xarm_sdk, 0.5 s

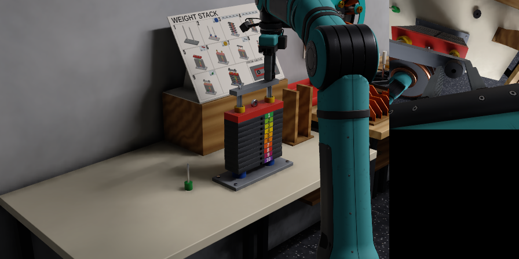R 648 -359 304, 0 1 -100, 54 -84 0, 42. Camera -451 761 719, 75 -57 -35, -61 -79 -3
arm.set_servo_cartesian([647.7, -359.0, 303.6, -179.8, -0.3, 32.5])
arm.set_gripper_position(324)

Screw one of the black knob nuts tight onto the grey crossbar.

arm.set_servo_cartesian([648.0, -358.8, 303.8, -180.0, 0.2, 99.1])
